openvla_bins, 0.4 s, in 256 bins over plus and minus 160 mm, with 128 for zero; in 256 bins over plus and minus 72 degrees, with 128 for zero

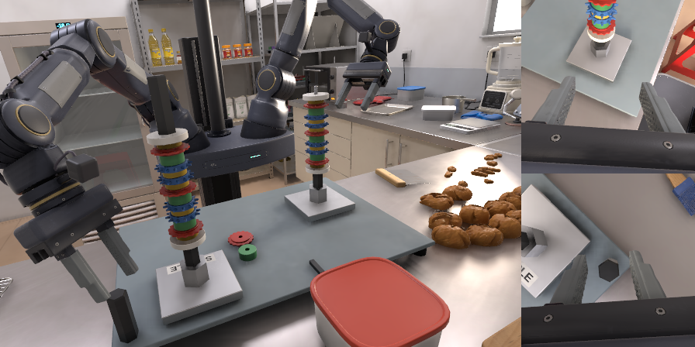R -199 144 428, 48 86 19, -33 37 -87, 44. L 242 -184 834, -47 87 -17, -66 -22 71, 67. Base. Camera 1213, -8 -93 -36

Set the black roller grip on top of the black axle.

129 141 134 127 125 128 101 128 128 128 128 128 128 156 128 128 128
